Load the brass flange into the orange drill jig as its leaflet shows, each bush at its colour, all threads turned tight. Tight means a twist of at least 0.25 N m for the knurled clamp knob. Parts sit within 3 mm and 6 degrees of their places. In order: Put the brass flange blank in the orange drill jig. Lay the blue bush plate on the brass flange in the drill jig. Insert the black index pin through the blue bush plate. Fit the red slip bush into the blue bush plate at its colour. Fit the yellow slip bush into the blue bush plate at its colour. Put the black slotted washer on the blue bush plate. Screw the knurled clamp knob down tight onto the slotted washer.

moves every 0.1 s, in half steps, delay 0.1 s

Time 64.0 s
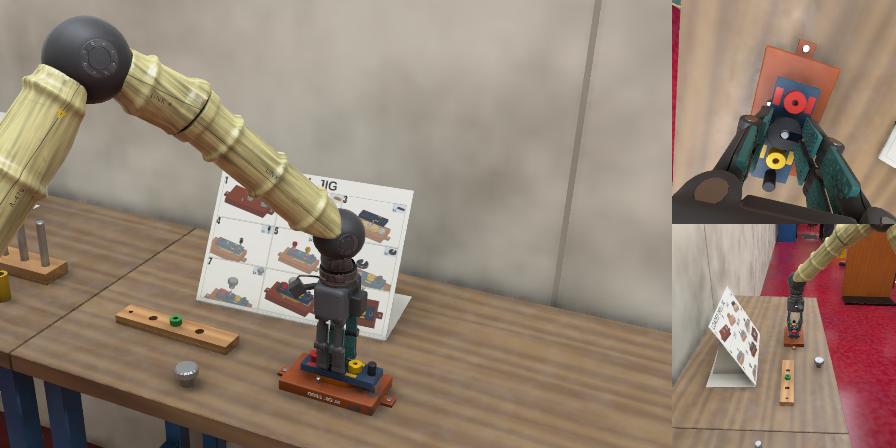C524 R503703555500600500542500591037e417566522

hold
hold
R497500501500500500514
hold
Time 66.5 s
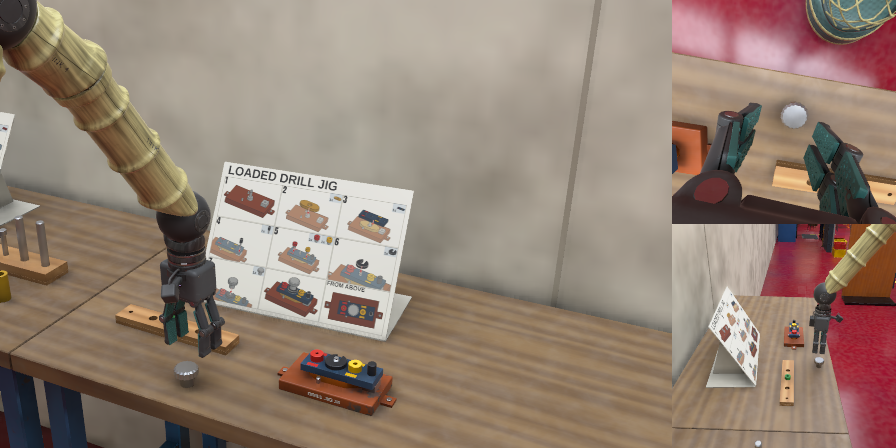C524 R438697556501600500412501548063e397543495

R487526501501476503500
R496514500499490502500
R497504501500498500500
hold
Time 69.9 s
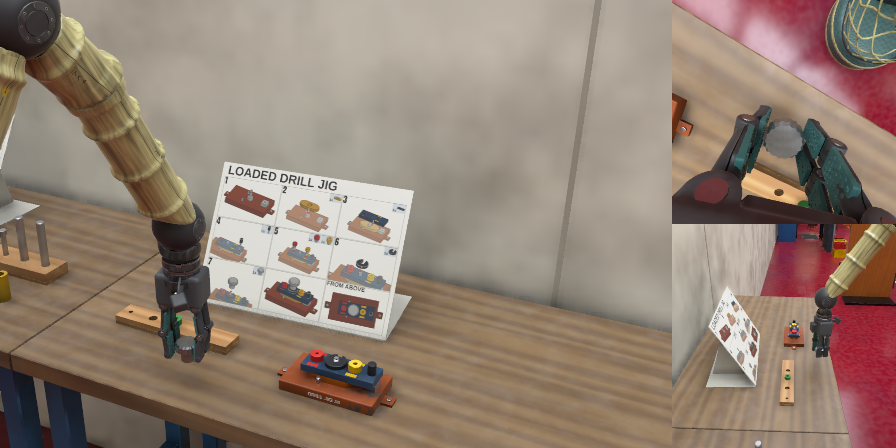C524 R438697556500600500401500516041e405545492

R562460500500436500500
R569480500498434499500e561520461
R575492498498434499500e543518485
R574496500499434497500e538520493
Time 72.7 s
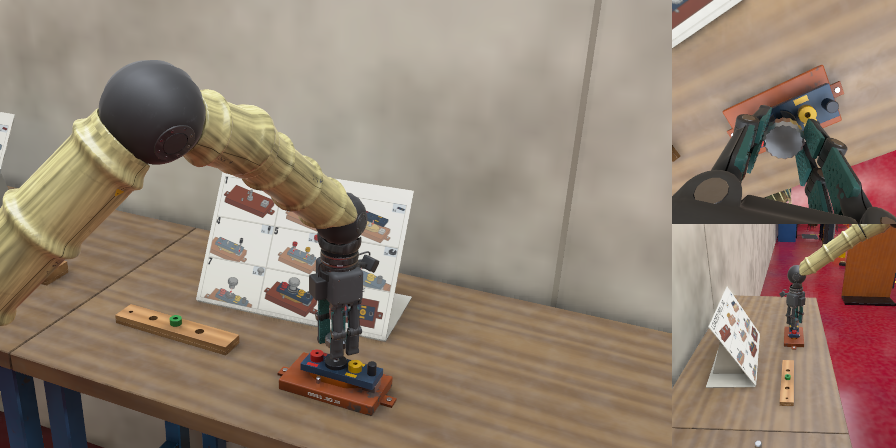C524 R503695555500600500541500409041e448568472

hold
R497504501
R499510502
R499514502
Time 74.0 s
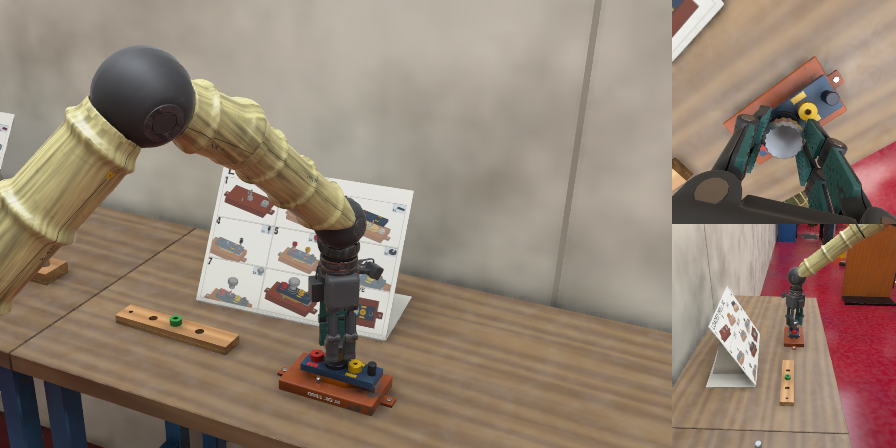C524 R503697556500600500514500401041e443565481

R498502499500610500500
R497502501498610499500
R497502501498610499500
R497502501498610499500
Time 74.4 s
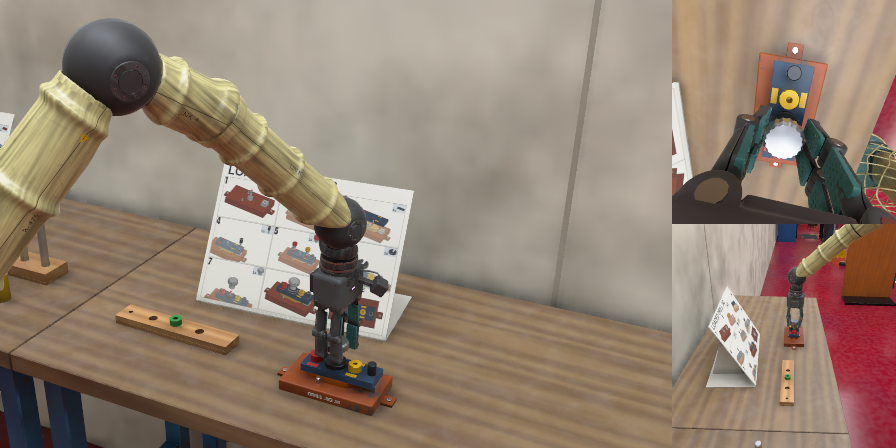C524 R503697556500600500438500421041e431562497

R497502501498610499500e442506586
R496502502500610500500
R496502502500608500500e444518587
R497502501497610501500
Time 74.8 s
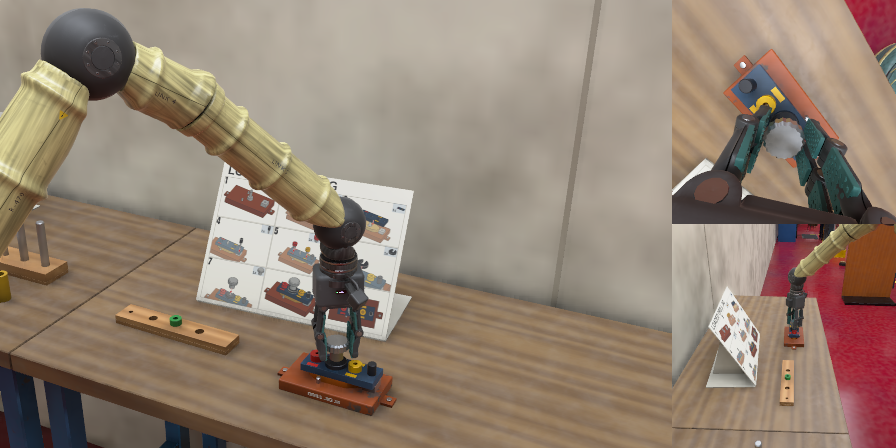C524 R503697555500600501400500493041e420562514

R496502502497610501500
R496502502499610502500
R496502502500610500500e453540579
R496502502500610500500
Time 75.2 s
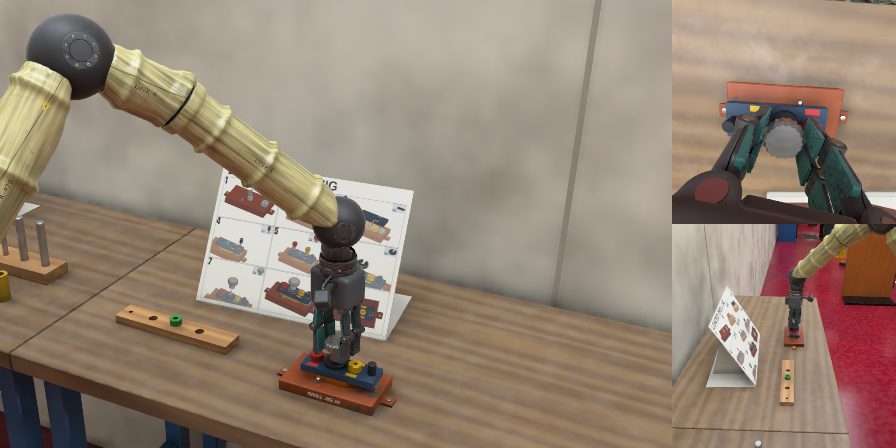C524 R503697555500600500428500569041e408568531

R496502502500608500500
R496502502500610500500e462554570
R496502502500610500500
R496502502500610500500e468558560
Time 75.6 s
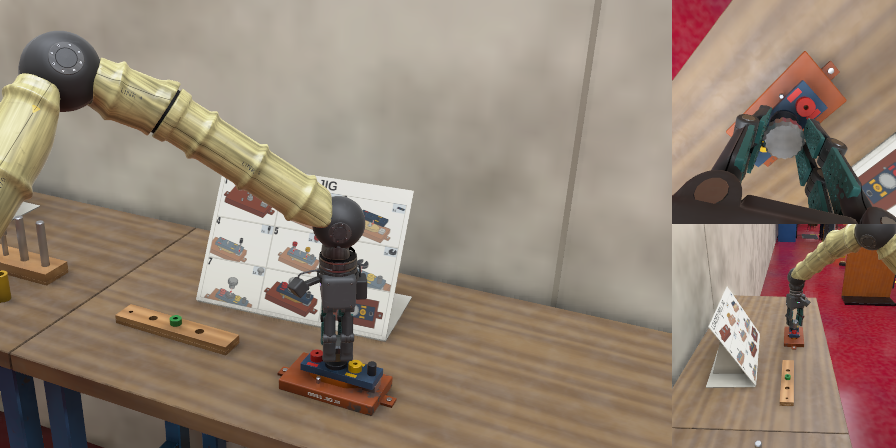C524 R503697555500600500503500600041e399577546

R496502502500610500500
R496502502500610500500e473560554
R496502502500610500500
R496502502500610500500e479558544
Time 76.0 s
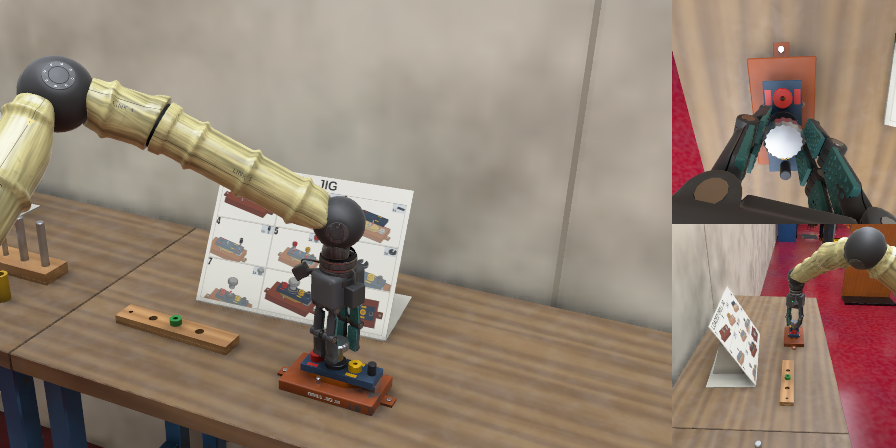C524 R503697555500600500576500565041e393589558

R496502502500610500500
R496502502500608500500e483556537
R496502502500606500500
R496502502500604500500e486550529
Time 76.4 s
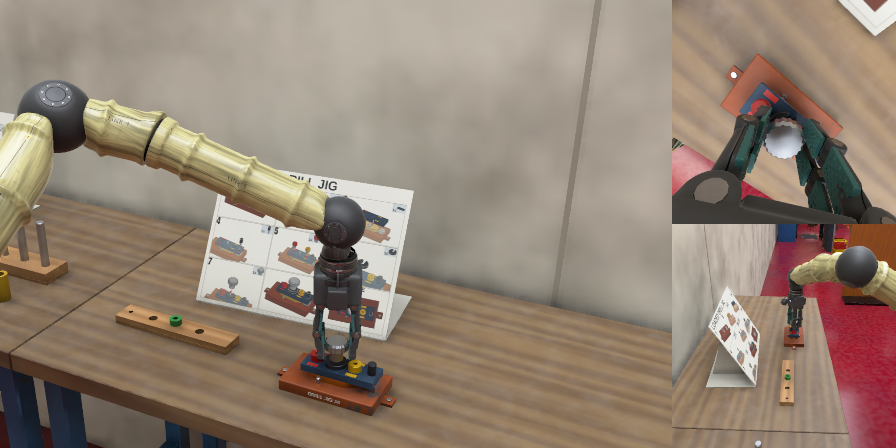C524 R503697555500600500599500487041e389601567

R496502502500604500500
R495502504500604500500e489548524
R493502503500600500500
R493502503500590500500e494540517
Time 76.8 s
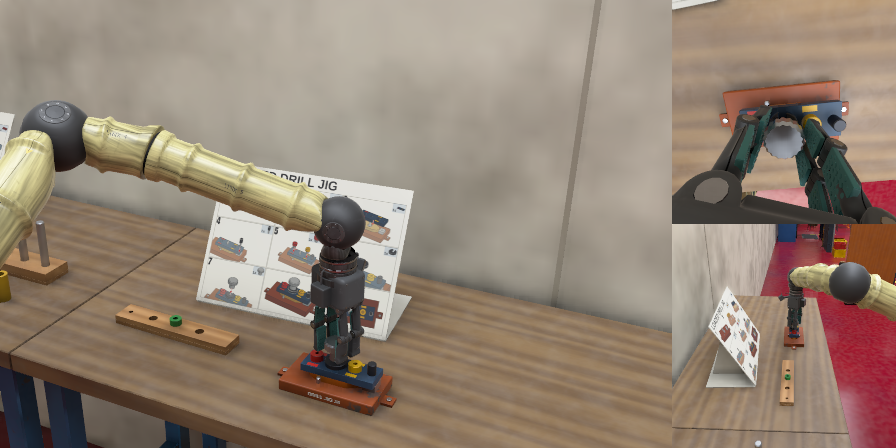C524 R503697555501600500561500421041e387611572

R494502501502558501500
R494502501502522501500
hold
hold
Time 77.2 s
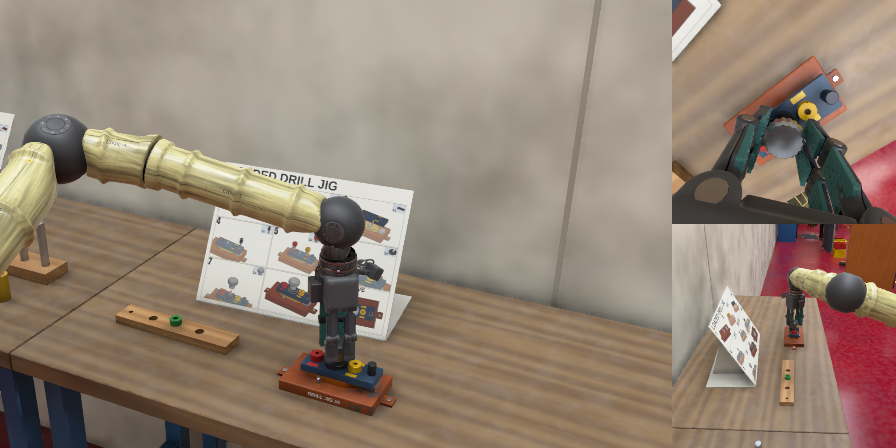C524 R503697555501600500520500402041e386616574

R495504504500500500513
hold
hold
hold
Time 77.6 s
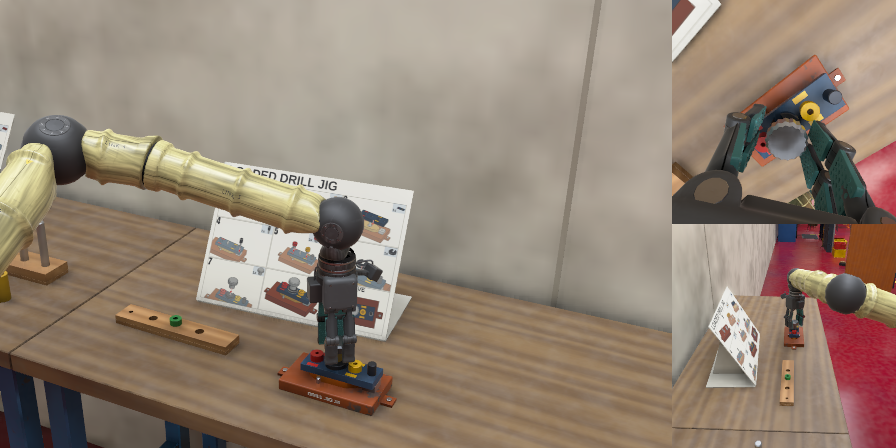C524 R503698556501600499520499402054e385617574

R498498499502488501500
R498498499502464501500e504484493
R498498499500438500500
R498498499498416499500e504468486
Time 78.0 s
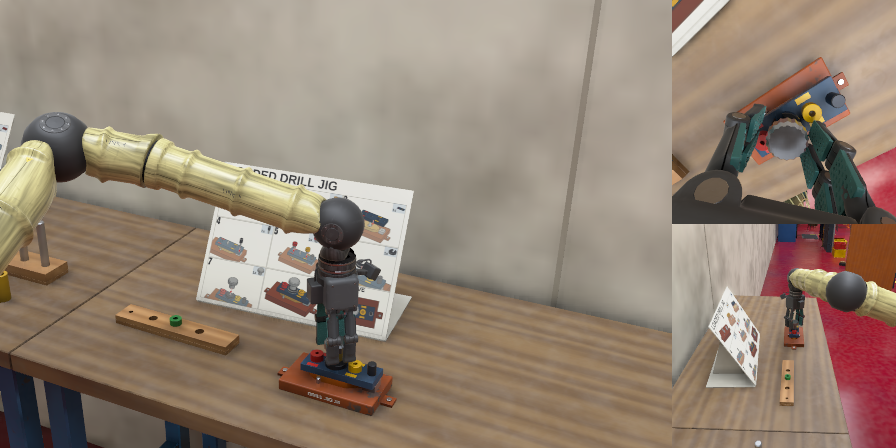C524 R502698556500600500532500405054e386615574

R498498499498402499500e506464483
R500498500500396500500e509460479
R500498500500396500500
R498498499500394500500e512454474
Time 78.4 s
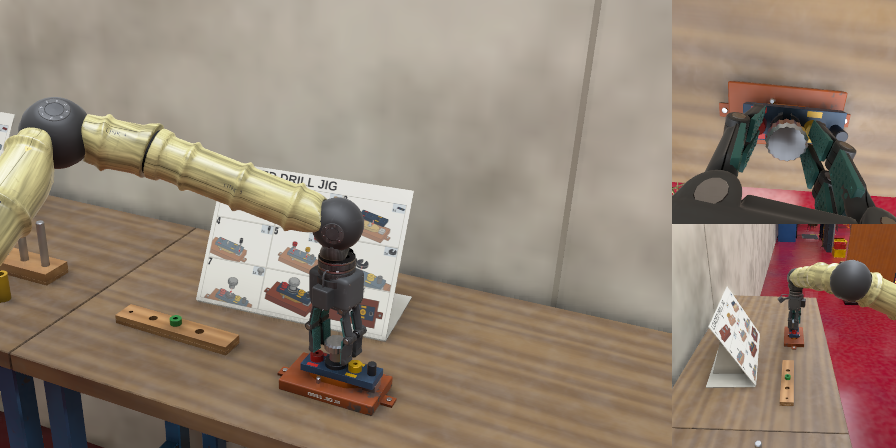C524 R502698556500600500586500450054e387607570

R498496499500392500500
R500496500500392500500e516450468
R500498500500392500500
R498500499500392500500e518450461
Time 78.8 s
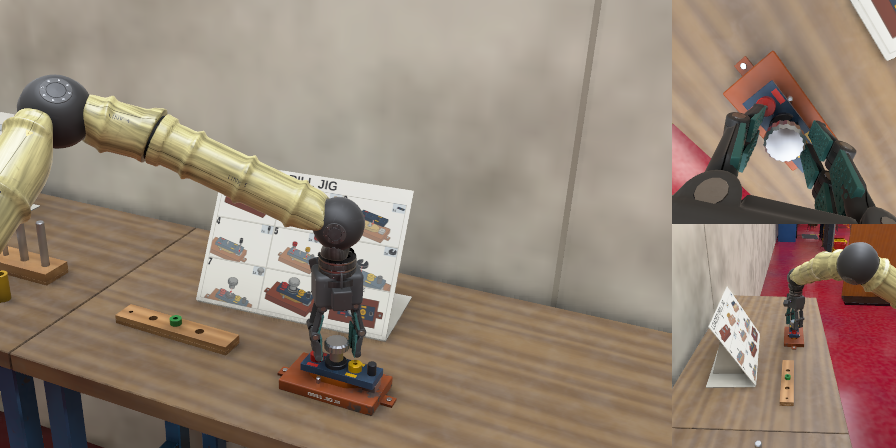C524 R503698556500600500596500529054e391596563

R498498499500392500500
R498498499498392499500e523448453
R500496500501392498500e524450451
R500498500500392500500
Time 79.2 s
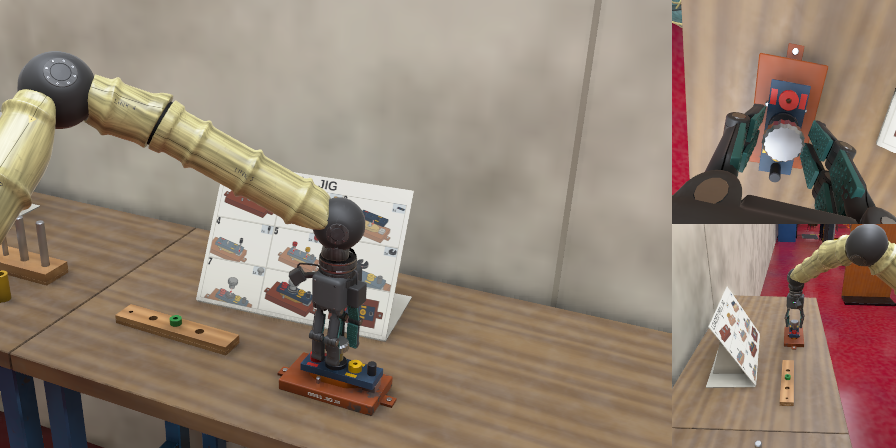C524 R502698556500600500543500590054e396584553

R498498499500392500500
R498498499500392500500
R498496499500390500500e537456436
R500498500500392500500
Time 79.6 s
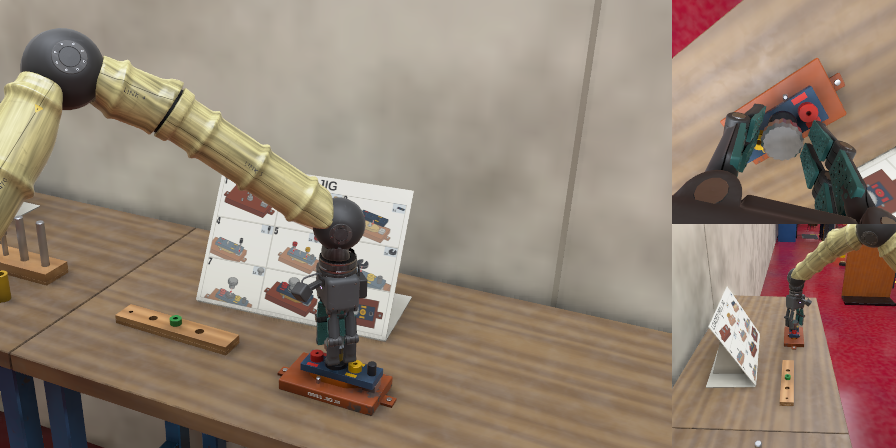C524 R503698556500600500462500593054e403573540

R500498500500392500500
R498498499501390498500e544468428
R498498499501392498500
R497498501498392499500
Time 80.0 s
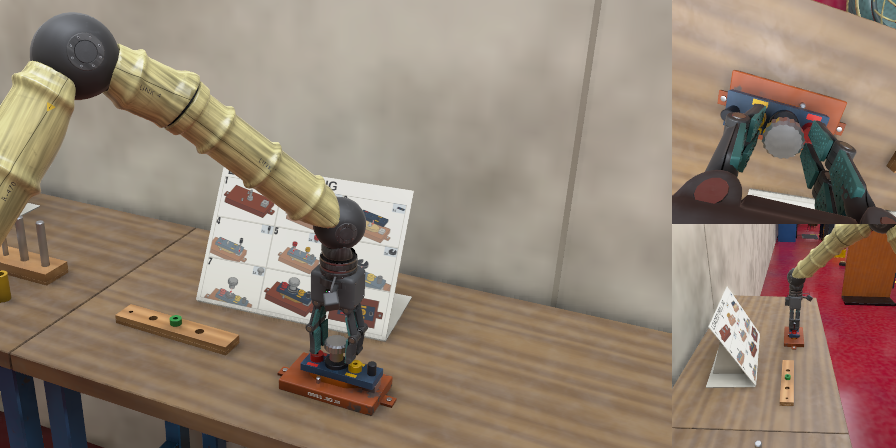C524 R503698556500600500406500534054e413565525

R500498500500392500500
R501498498500392500500
R499498497500392500500e549496427
R497498501500392500500
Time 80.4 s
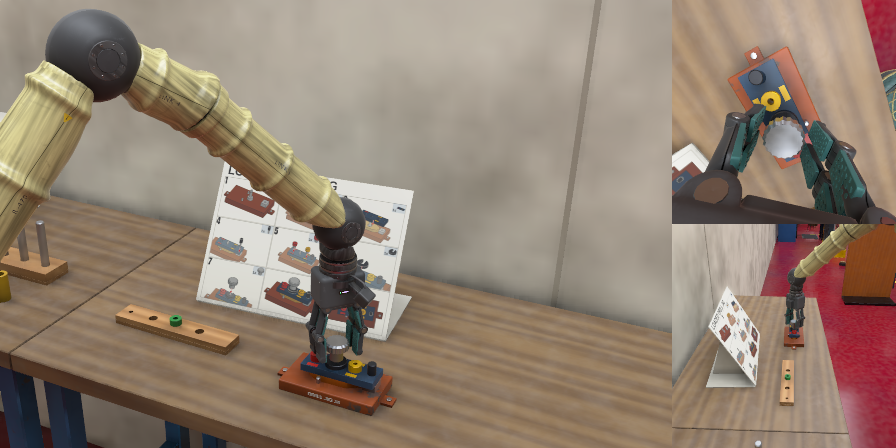C524 R503697556500600500412500453054e424561507

R497498501500394500500
R500500500500392500500
R501500498500396500500e552514431
R498500499500414500500
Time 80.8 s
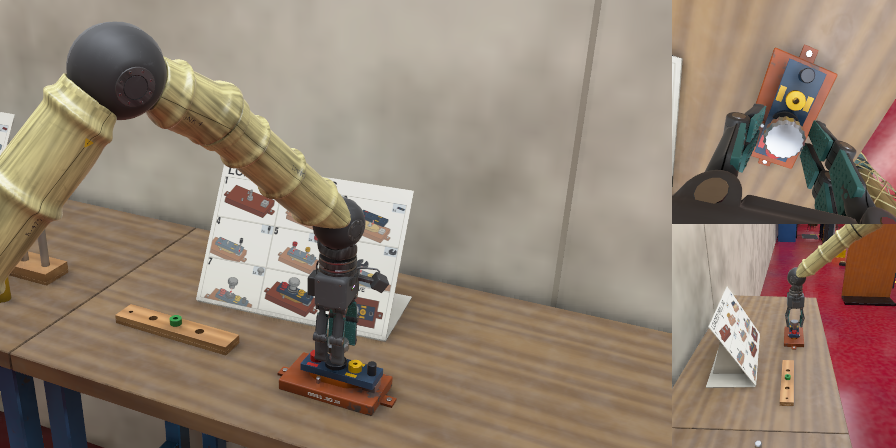C524 R503697556500600500476500403054e436563491

R497498501500436500500
R497498501500466500500
R497498501500490500500
hold
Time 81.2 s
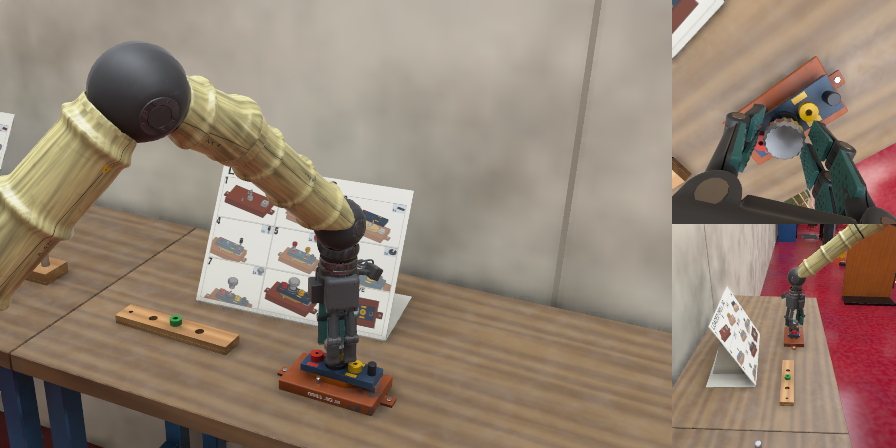C524 R503697556500600500525500403054e443566481

R498498499500500500460
R498498499500500500460
R500500500500500500460
R500500500500500500460
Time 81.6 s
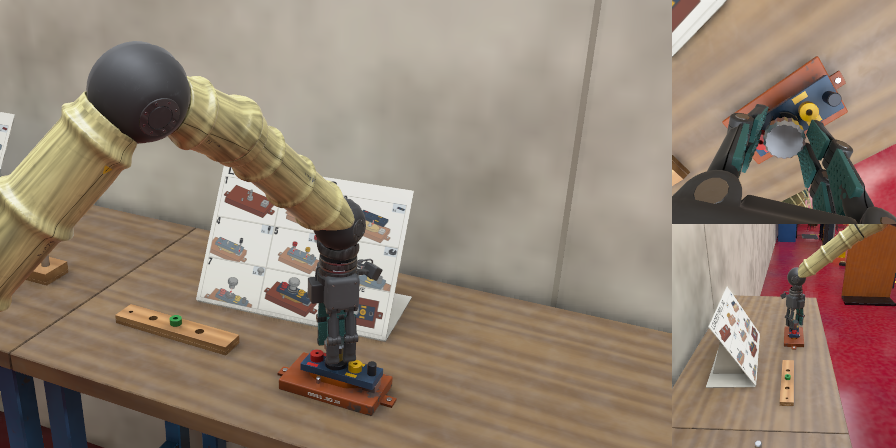C524 R503697556500600500526500403042e443566481

R500500500500508500490
R500500500500538500490
R499500502500570500490
R499500502500592500500
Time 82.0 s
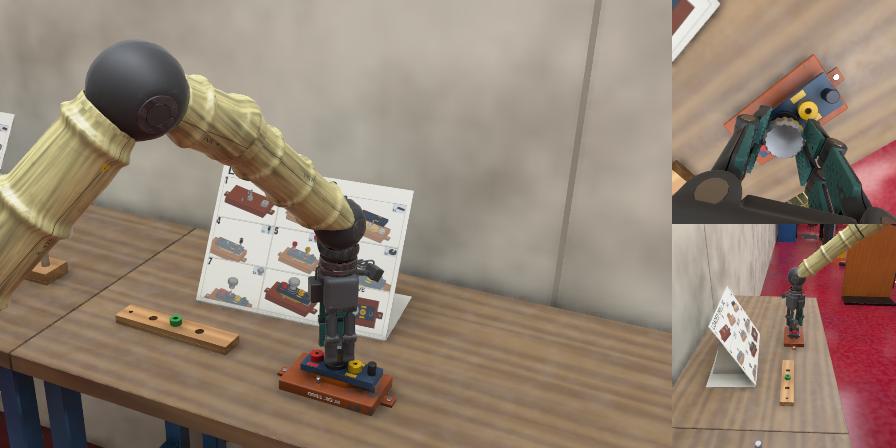C524 R503697556500600500514500401041e442565483

R497500501501604498500e440484578
R498500499499608497500
R497500501498610499500
R498500499498610499500
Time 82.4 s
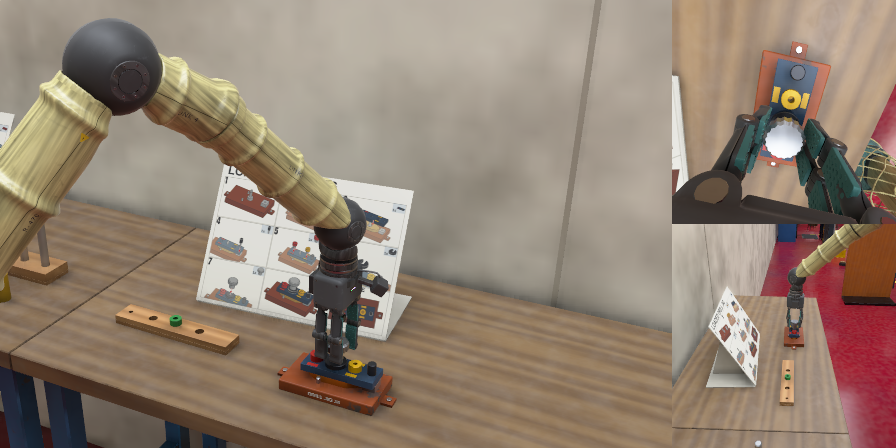C524 R503697556500600501442500418041e431562498

R498500499498608499500
R498500499498610499500e442512586
R497500501498610499500
R497500501497608501500
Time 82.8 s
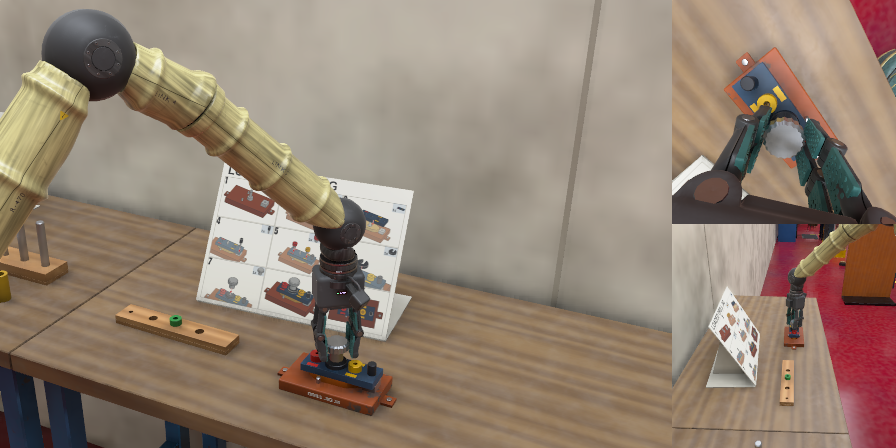C524 R503697556500600501401500489041e419563514

R496500500499608502500e447530585
R496500500500608500500
R496500500499608502500
R496500500499608502500
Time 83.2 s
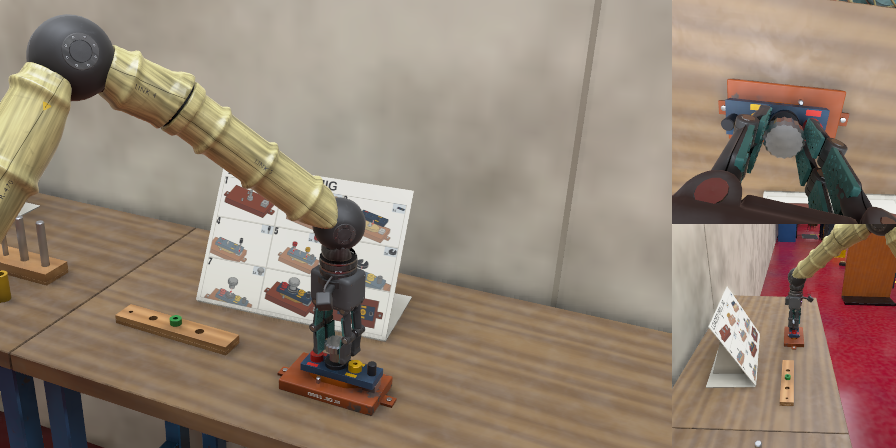C524 R503697556500600501425500566041e408568532

R494500501499608502500e457548574
R494500501499608502500
R494500501497608501500e461556568
R494500501497608501500
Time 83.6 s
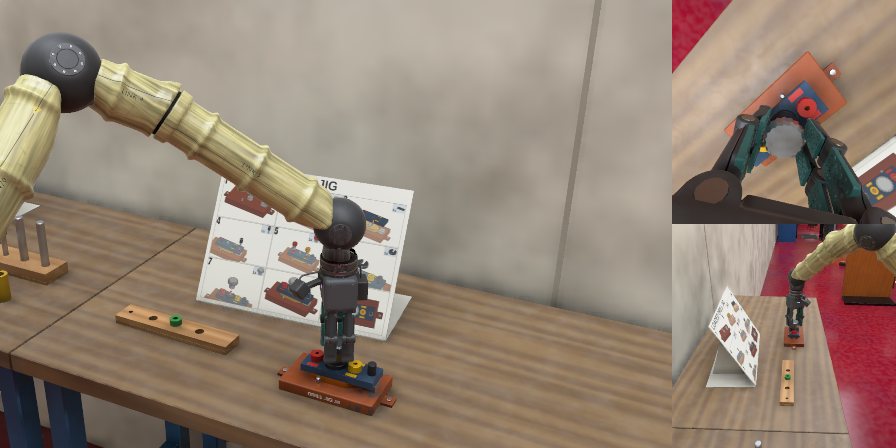C524 R503698555500600501499499600041e400578546

R496500502497608501500e468560558
R496500502499608502500
R496500502499608502500e475560550
R496500502499610502500
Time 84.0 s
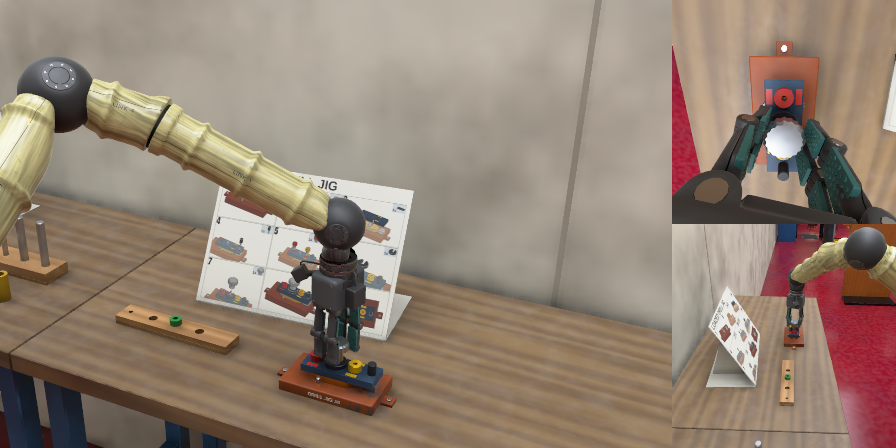C524 R503698555500600501573499569041e393589558

R495500504499608502500e480560542
R495500504499608502500
R495500504499608502500e485552531
R496500502500606500500
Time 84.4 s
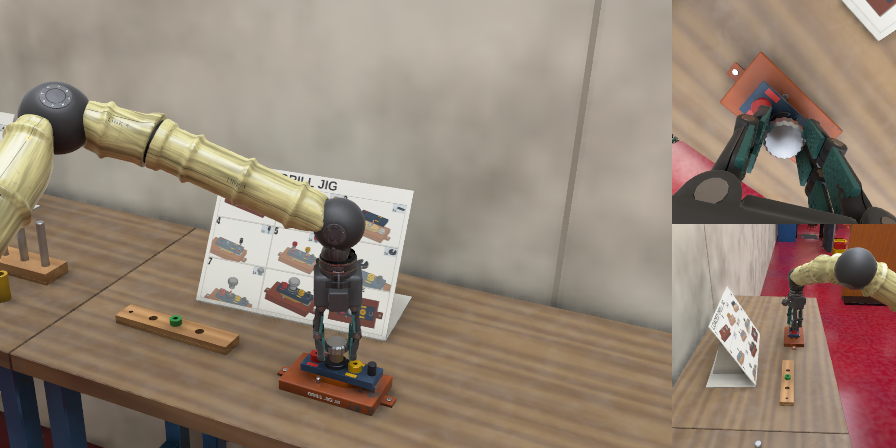C524 R503698555500600500600500492041e389601567

R496500502500604500500e488548526
R495500504500604500500
R495500504500602500500e491544521
R495500504500594500500
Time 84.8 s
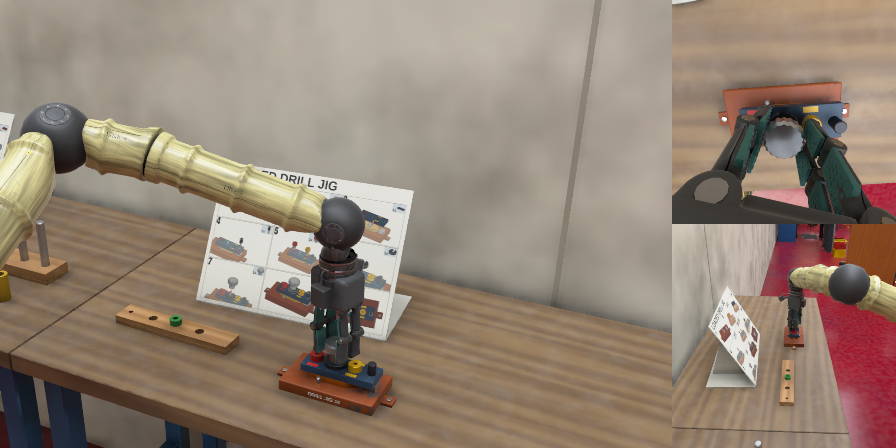C524 R503698555500600500563500422041e386611572

R496500502502582501500e496534514
R496500502502550501500
hold
R495500504500502500500
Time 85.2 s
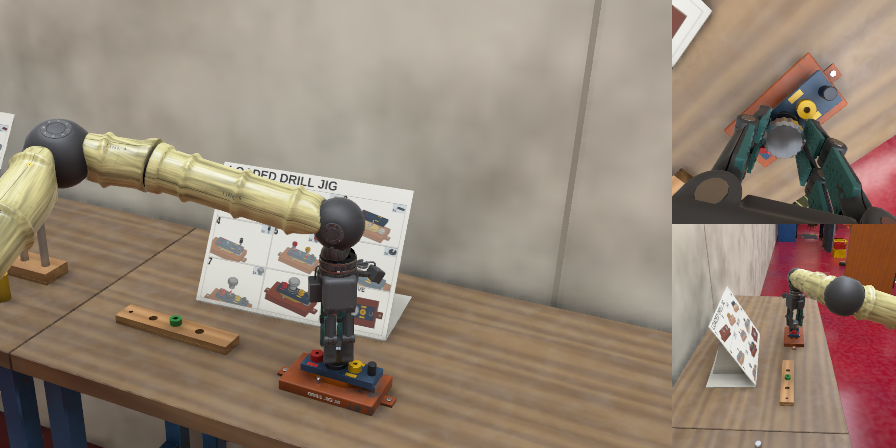C524 R503698555500600500510500401041e386618575

hold
hold
R496500502500498500513
hold
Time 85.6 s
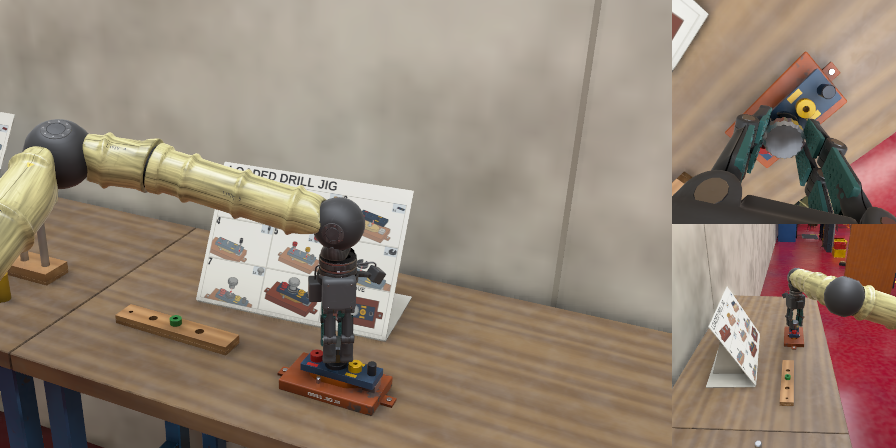C524 R503698555501600500509500400041e385619575

hold
R498498499
R498498499502496501500
R498498499500470500500
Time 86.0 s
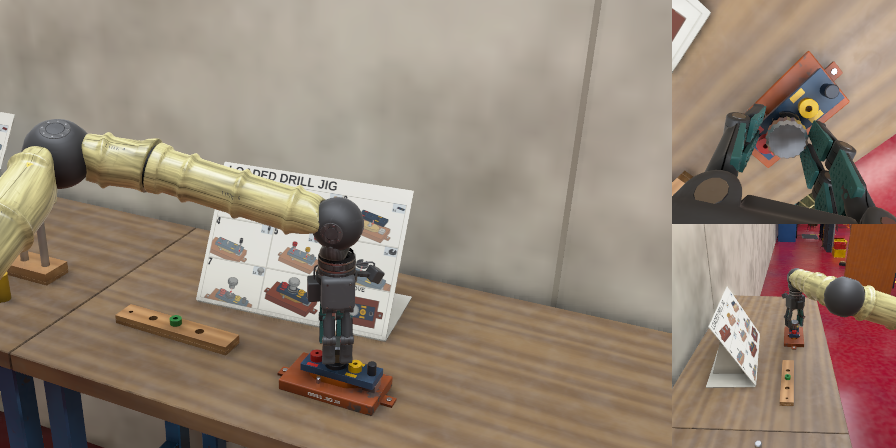C524 R502698556500600500510500400054e385619575

R498498499500438500500e504478491
R498498499500414500500
R500500500500402500500e506462483
R501498498498396499500
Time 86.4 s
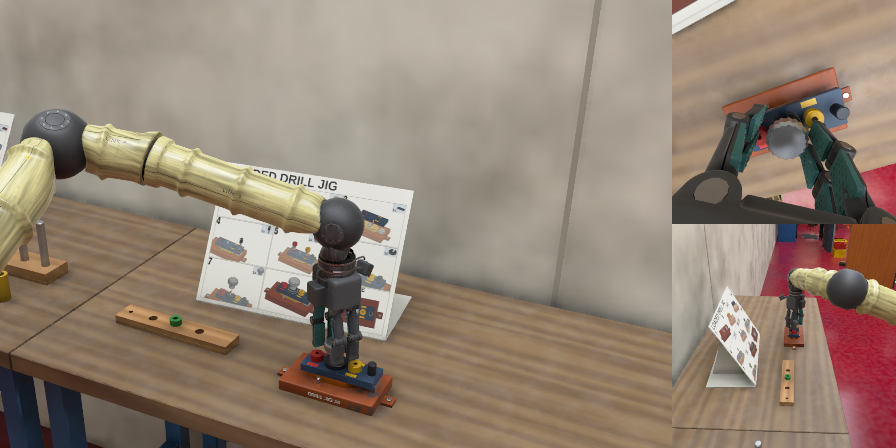C524 R502698556500600500557500418054e386613573

R498498499500396500500e509458479
R498498499500396500500
R498498499500394500500e511456476
R499498502500392500500
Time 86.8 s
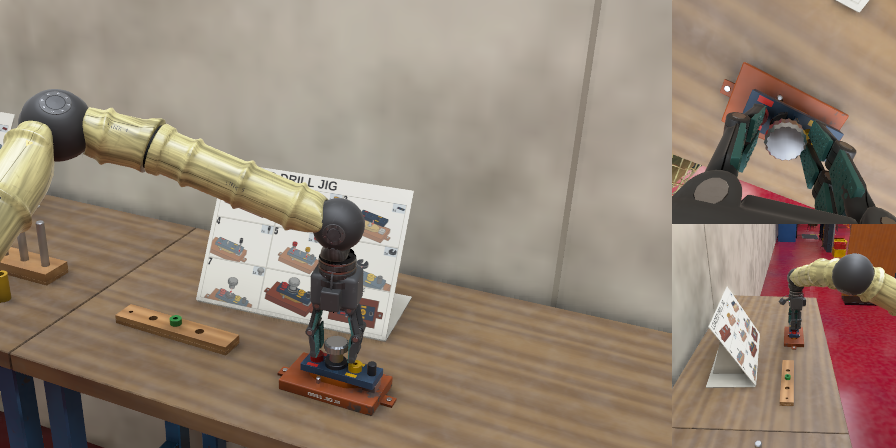C524 R503698556500600500599500484054e388604568

R499498502500392500500e514450466
R498498499500392500500
R498498499500390500500e518448461
R500496500501392498500
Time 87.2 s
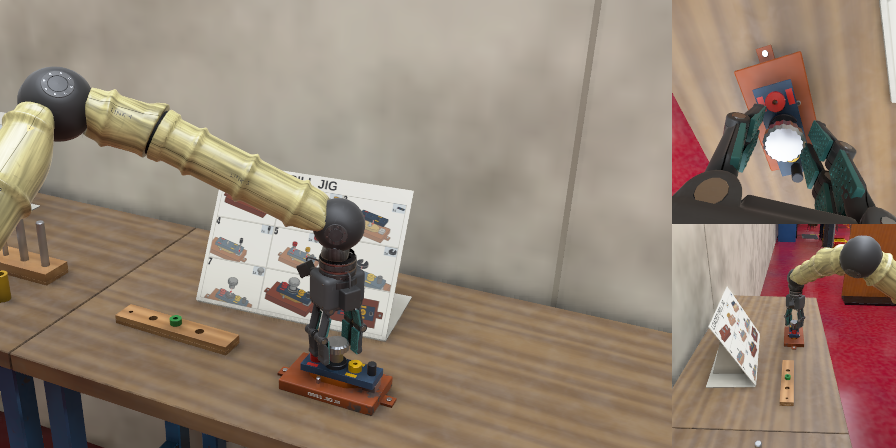C524 R502698556500600500578500563054e392593561

R500498500499392497500e525450454
R499498497498392499500
R498498499500392500500e530452446
R500498500500390500500
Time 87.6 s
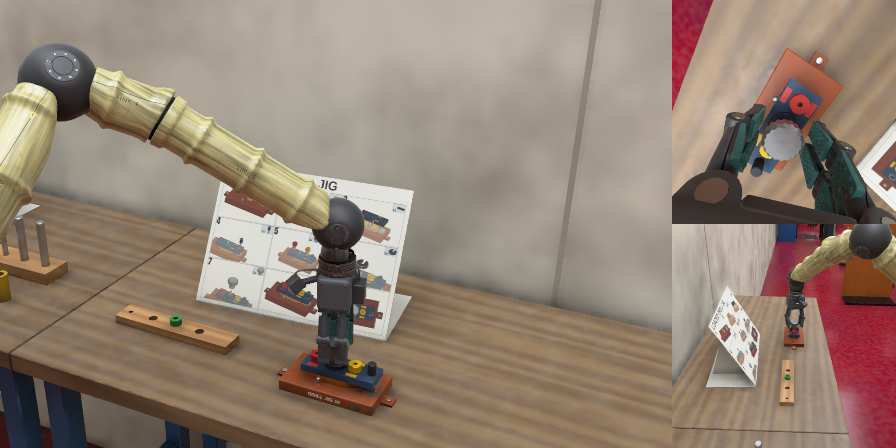C524 R503698556500600500506500600054e397581551

R498498499498392499500
R498498499500392500500e538456437
R498498499500392500500
R500498500500392500500
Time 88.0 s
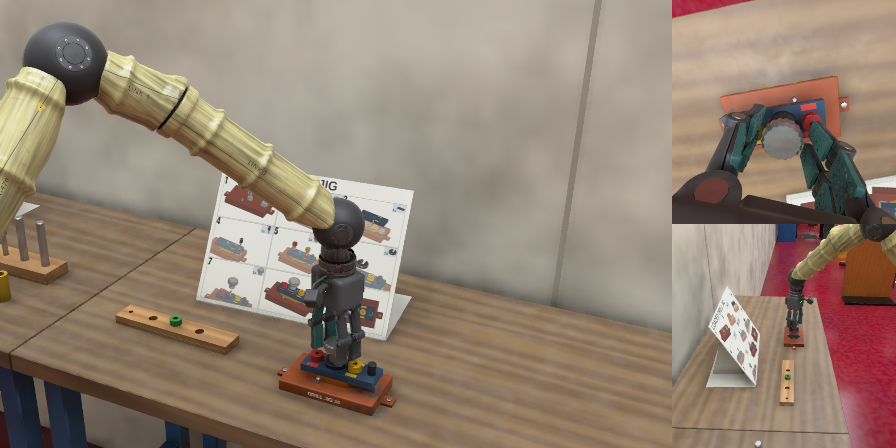C524 R502698556500600500430500571054e405571537

R500498500500392500500
R500498500500394500500e544476428
R498498499500394500500
R498498499500392500500
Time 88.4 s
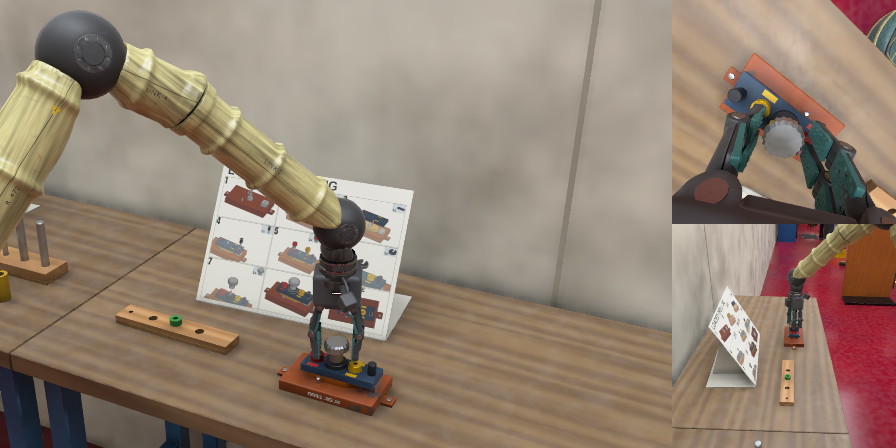C524 R503698556500600500400500496054e416564521

R498498499500392500500e549488427
R498500499500392500500
R499500502500392500500
R500498500500394500500
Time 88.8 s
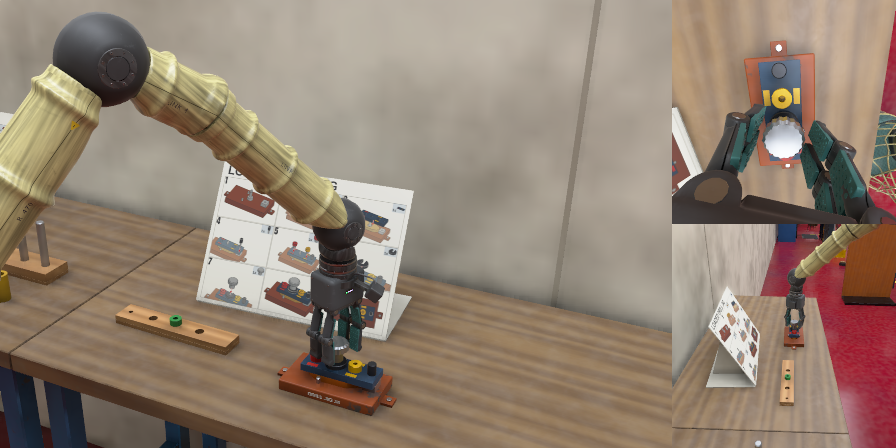C524 R502698556500600500436500423054e427562504

R499498497500394500500e549508427
R498500499500402500500
R497500501500414500500
R500498500500444500500
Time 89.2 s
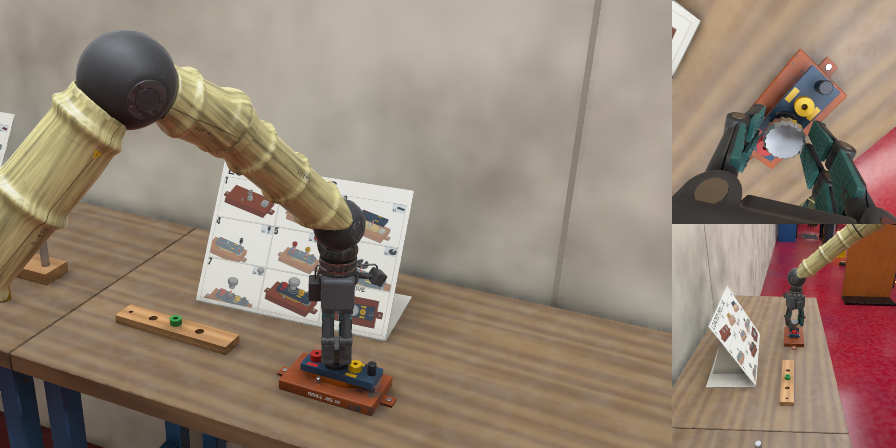C524 R502698556500600500509500400054e438564488

R500498500500478500500
R497498501500496500500
R494498501500500500460
R496498500501500498460
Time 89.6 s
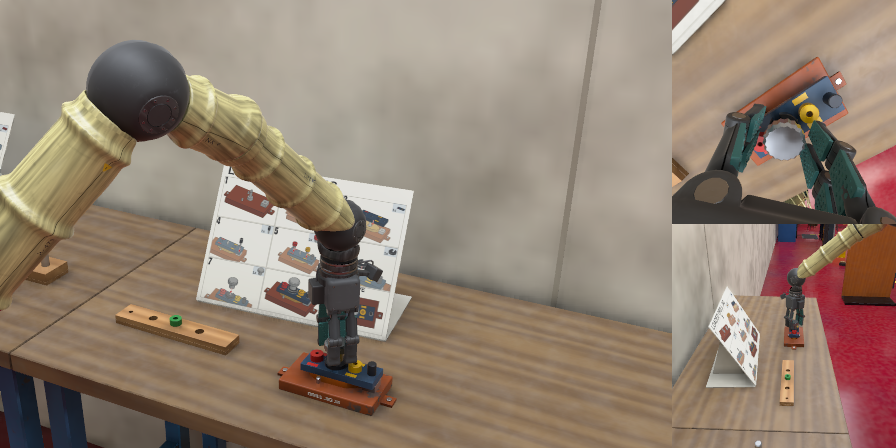C524 R503698556500600500526500404054e442565483

R498498499500502500460
R500498500500502500490
R500498500500502500490
R500498500500524500490
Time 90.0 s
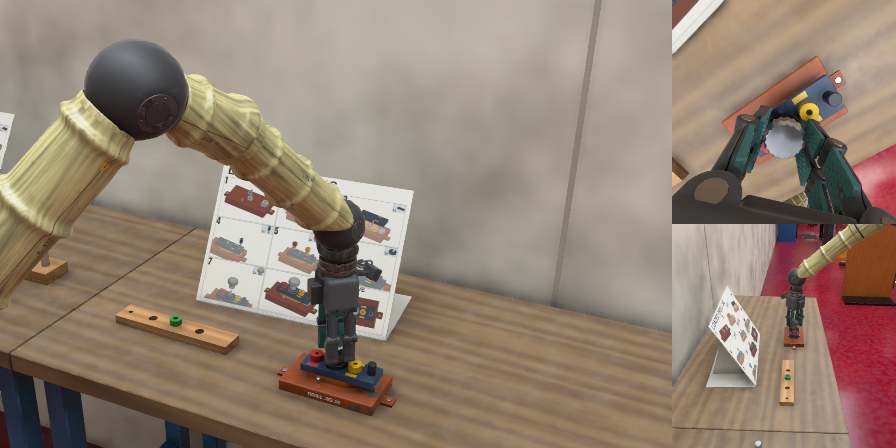C524 R502698556500600500526500403041e442565483

R499498502500556500500
R499498502500584500500e455484562
R499498502501602498500
R499498502501608498500
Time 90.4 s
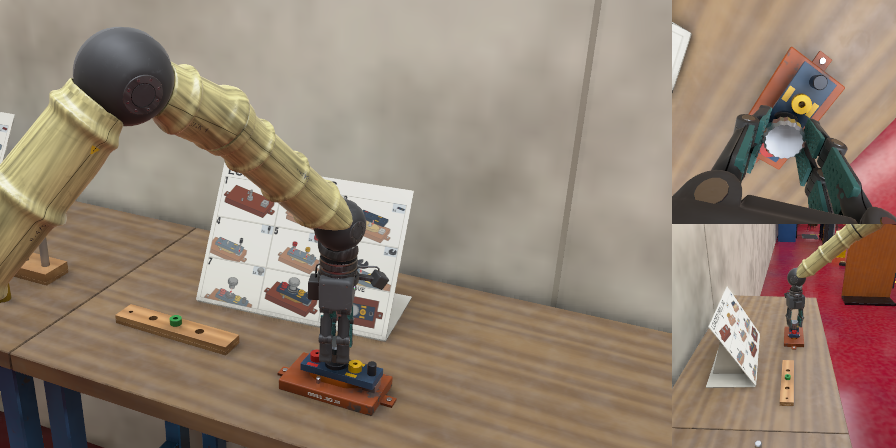C524 R502698556499600500478500403041e437563490

R498498499498608499500e442494582
R498498499498608499500
R498498499498608499500
R498498499498608499500e442512586
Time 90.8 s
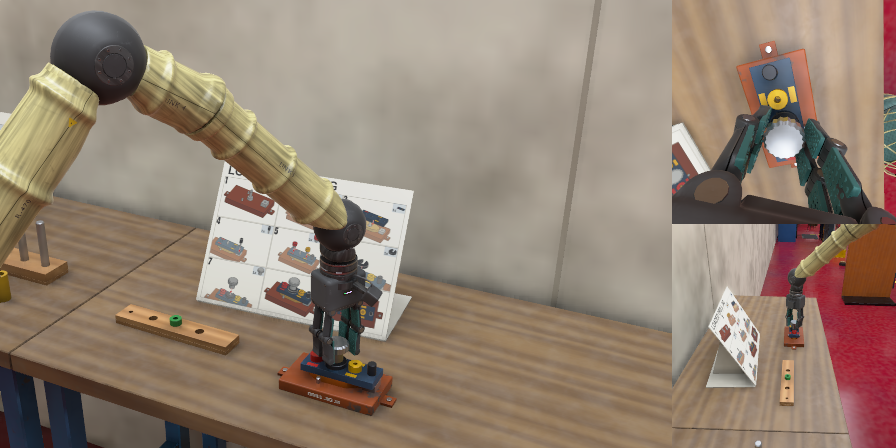C524 R503698556499600501413500451041e425562506

R498498499498608499500
R497498501497610501500
R496498500497608501500e445530586
R496498500497608501500
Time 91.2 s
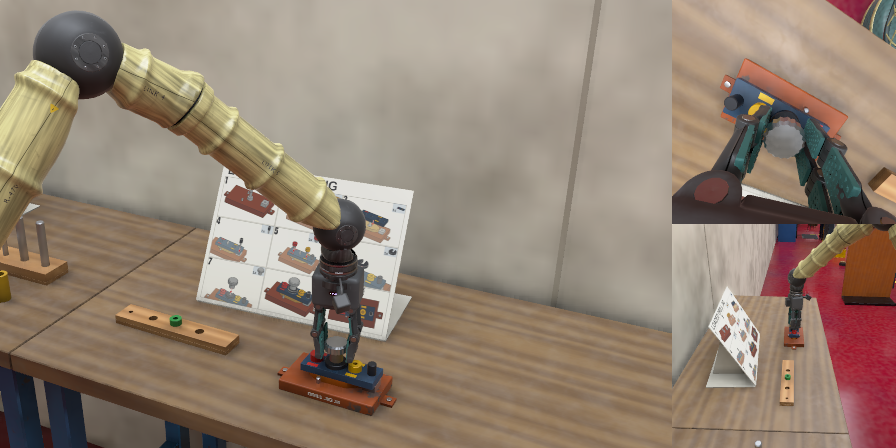C524 R503698556500600501405500532041e414565523

R496498500497610501500
R496498500499610502500e453544577
R496498500500608500500
R494498501497608501500
